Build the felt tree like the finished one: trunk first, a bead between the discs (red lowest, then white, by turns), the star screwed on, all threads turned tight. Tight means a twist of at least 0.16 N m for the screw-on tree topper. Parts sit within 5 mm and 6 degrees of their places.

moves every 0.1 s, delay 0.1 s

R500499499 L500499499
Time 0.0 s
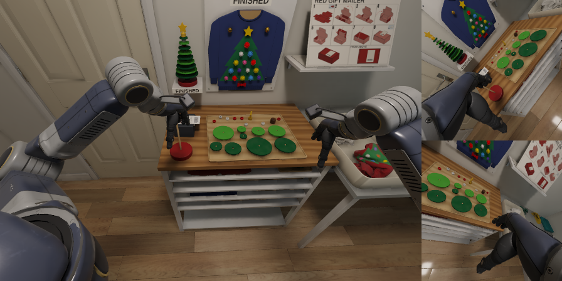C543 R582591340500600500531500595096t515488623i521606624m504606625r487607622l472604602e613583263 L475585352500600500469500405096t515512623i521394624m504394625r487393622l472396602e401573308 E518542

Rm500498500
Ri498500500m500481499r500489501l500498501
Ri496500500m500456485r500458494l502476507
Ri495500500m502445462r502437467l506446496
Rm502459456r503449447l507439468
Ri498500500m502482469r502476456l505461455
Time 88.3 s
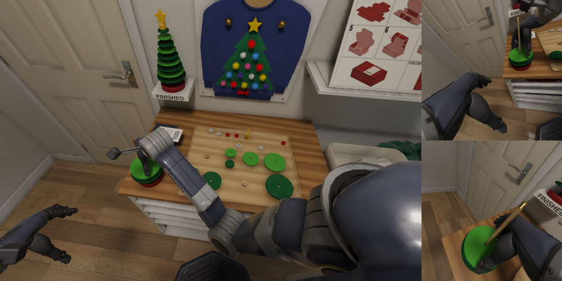C550 R438634338476597492455496589074t517487623i515607623m506545579r489540571l478539566e514625275 L410621274524597509537500407096t515512623i521394624m504394625r487393622l472396602e417612178 E478550

R506498502t499508501i499492502r500500497l501501498
R516495507t500516502i500488502r500500497l501501497
R528492512t500516501i500489501
R539491517t500513500i500488500
R546492518t500511500i500489500
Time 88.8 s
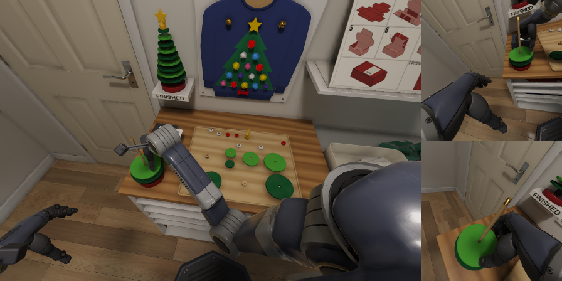C550 R444632341476597492455496589053t515501625i515595626m507544575r490540566l479539560e516626276 L410621274524597509537500407096t515512623i521394624m504394625r487393622l472396602e417612178 E478550

R549495517499500501500t500514500i500488500
R550498515498501502500t500514500i500488500
R551501514i500489500
R551502513499501501500t500501500i500496500
R551503512499501502500t501513497i502484497m500500498r500500498l500500498
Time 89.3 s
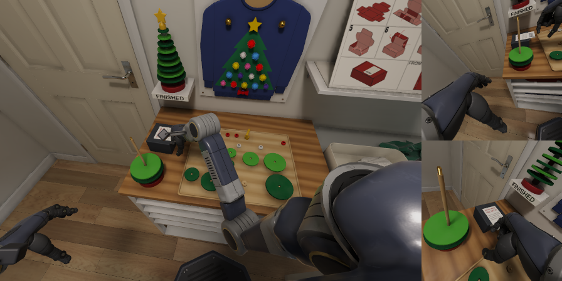C550 R473630351474596491456497590023t515521624i515575626m507544575r490540566l479539560e525629277 L410621274524597509537500407096t515512623i521394624m504394625r487393622l472396602e417612178 E478550

R551503512498501502500t500499500i500498500m499500500r500500499l500499500
R551503512498501502500t500513497i501486497m500500498r500500499l500500499
R551503512t499496501i499503501m500500501r500500501l500500501e504499506
R551503512499501501500i499503501
R550503512499502502500
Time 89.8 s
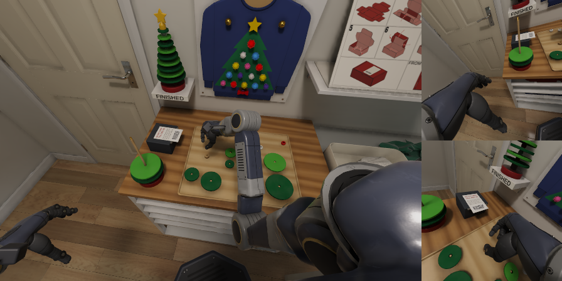C550 R501632358470595489458498591012t515527623i516566624m506544573r490540566l479539559e529629280 L410621274524597509537500407096t515512623i521394624m504394625r487393622l472396602e417612178 E478550

R551503512498502502500
R551503512
R550503512499501501500
R550503512499501502500
R550503512499501501500
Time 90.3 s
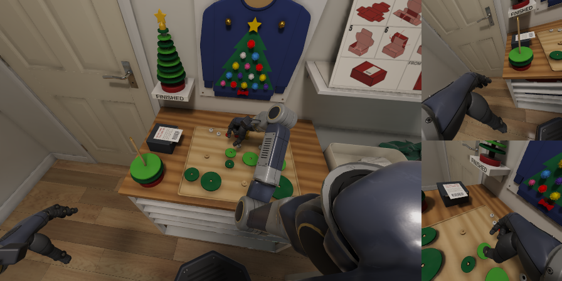C550 R525634364467594487460498592019t515523624i515570626m506544574r490540566l478539560e532627288 L410621274524597509537500407096t515512623i521394624m504394625r487393622l472396602e417612178 E478550

R550506512498501501500
R549512512498501502500
R544520511
R537529509500501500500
R528531506
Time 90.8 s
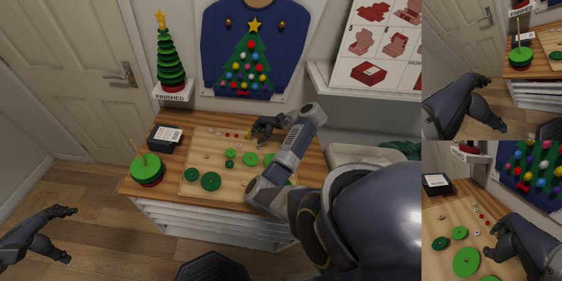C550 R552640371464592485461500592019t515523624i515570626m506544574r490540566l478539560e540622300 L410621274524597509537500407096t515512623i521394624m504394625r487393622l472396602e416612178 E478550

R517526503
R508517501
R502507499
R500501499
hold
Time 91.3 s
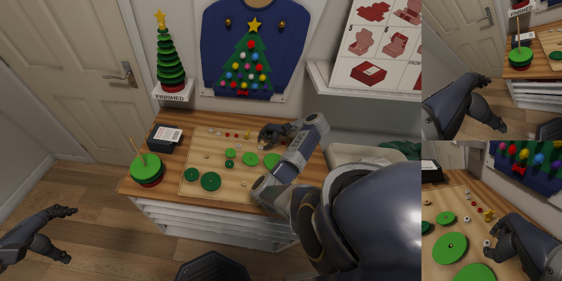C550 R560652373464592485462500593019t515523624i515570626m506544574r490540566l478539560e544622301 L410621274524597509537500407096t515512623i521394624m504394625r487393622l472396602e416612178 E478550

hold
R500499499
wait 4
R499499499
hold
hold
hold
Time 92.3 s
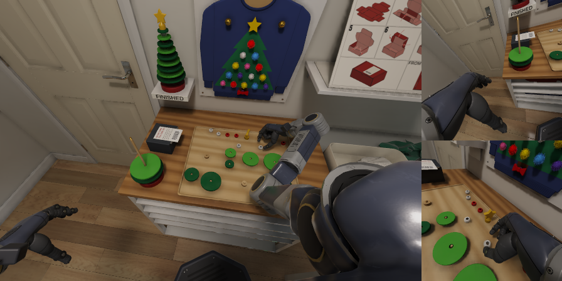C550 R560652373464592485462500593019t515523624i515570626m506544574r490540566l478539560e544622300 L410621274524597509537500407096t515512623i521394624m504394625r487393622l472396602e416612178 E478550

R500505499
R500511498e497501499
R499513498
R499511499
R500506498
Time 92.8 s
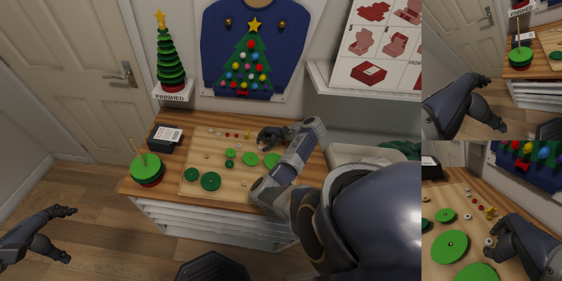C550 R559656373464592485462500593019t515523624i515570626m506544574r490540566l478539560e543622300 L409621274524597509537500407096t515512623i521394624m504394625r487393622l472396602e416612178 E478550

hold
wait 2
R501500500t500505500i500494500
R502501500
Rt500505500i500494500
Rt500504500i500494500
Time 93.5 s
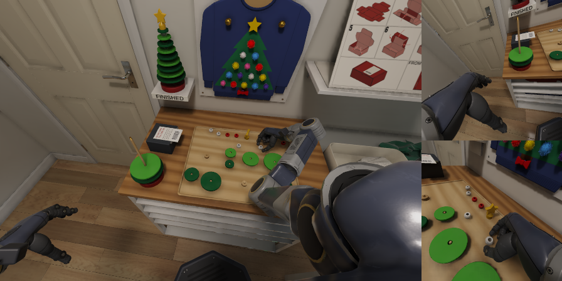C550 R560657373464592485462500593014t515526624i515566626m506544574r490540566l478539560e543623299 L410621274524597509537500407096t515512623i521394624m504394625r487393622l472396602e416612178 E478550

Rt500504500i500494500
Rt500504500i501493500
Rt500502499i501496498
Rt500507498i501492497m500500497r500501498l501500498
Rt501508498r500500497
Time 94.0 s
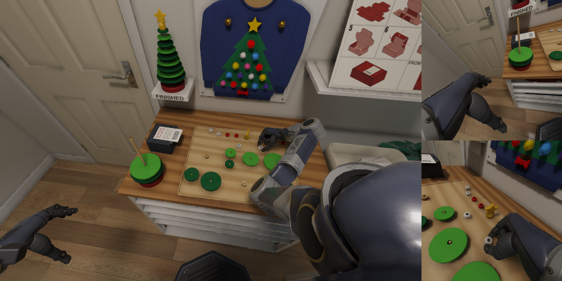C550 R560657373464592485462500593009t515528625i516561626m506544574r490540566l478539560e544622300 L410621274524597509537500407096t515512623i521394624m504394625r487393622l472396602e416612178 E478550

R500499500t501507499i501495499m500500497l501500497
R500495500t501505499i501496499m500500497r500500497
R499488499t500505499m500500497l500500498
R497475498m500500497r500501498l500501498
R493462497
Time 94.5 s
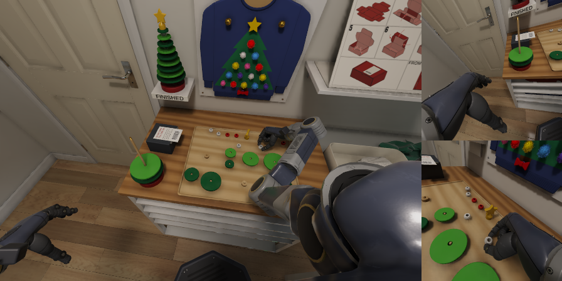C550 R560655373464592485462500593008t515529624i516561626m507544570r490540562l479539556e543622300 L409621274524597509537500407096t515512623i521394624m504394625r487393622l472396602e416612178 E478550

R484456495
R475457492
R467464489500499500500
R460472487t500506499i500494499r500501499
R456478486499498501500m500500499
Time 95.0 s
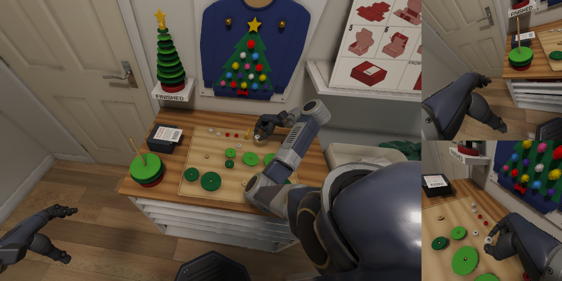C550 R549634370465592486462500592008t515529624i516561626m507544568r490541561l479540555e539622300 L410621274524597509537500407096t515512623i521394624m504394625r487393622l472396602e416612178 E478550

R455481486t501507498i501493498r500501498l500500499
R455482486500499501500t501509498i502490497m500500498l500501498
R455482486500499500500r499501498e482502489
R455482486500499500500m500500498
R454481486500498501500l500500499
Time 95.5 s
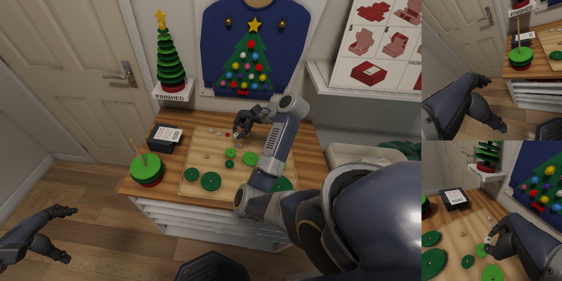C550 R524623362465592484460500592008t515529625i516560626m507544566r490542559l479541553e530624294 L410621274524597509537500407096t515512623i521394624m504394625r487393622l472396602e416612178 E478550

R455481486
R455481486
R455482486500499500500
R455482486500498500500
R455481486
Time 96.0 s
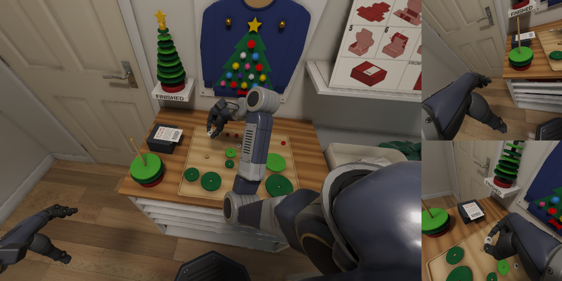C550 R498613355465592484458500591008t515529625i516560626m507544565r490543558l478541552e522623290 L410621274524597509537500407096t515512623i521394624m504394625r487393622l472396602e417612178 E478550

R455481486500499501500t500507498i500494498
R455481486500499501500t500506499i500494499m500500501r500499501l501500501
R455482486500499500500m500500502l501499502
R455482486500498500500r500499502e477487499
R455482486m500500502e476486498
